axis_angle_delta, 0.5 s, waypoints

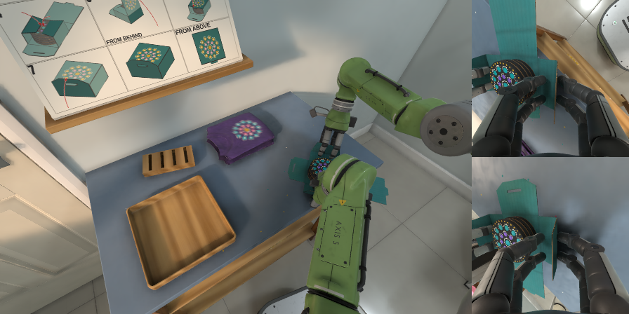R 524 -165 825, -33 26 -91, 72 -56 -42, 17, tips 18 -15 146, 18 17 147, -18 17 147, -18 -15 146. L 393 -62 821, 33 -26 -91, -71 57 -42, 16, tips 19 18 148, 18 -14 147, -18 -14 147, -18 17 147. Base. Camera 159 273 1399, 60 -19 -77, -32 -95 -2

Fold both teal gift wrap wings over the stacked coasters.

right position: -1.0 0.8 2.1; rotation: -0.58 -0.82 -0.02 1.8; gripper: 1.4; thumb: 0.0 0.0 0.0; index: 0.0 -0.3 -0.1; middle: 0.0 -0.2 -0.1; ring: 0.0 0.0 0.0
left position: 1.2 -0.8 2.3; rotation: 0.58 0.81 0.00 1.7; gripper: 1.0; thumb: -0.1 -0.6 -0.2; index: 0.0 0.0 0.0; middle: 0.0 0.0 0.0; ring: 0.0 -0.4 -0.1
base: 0.0 0.0 0.0
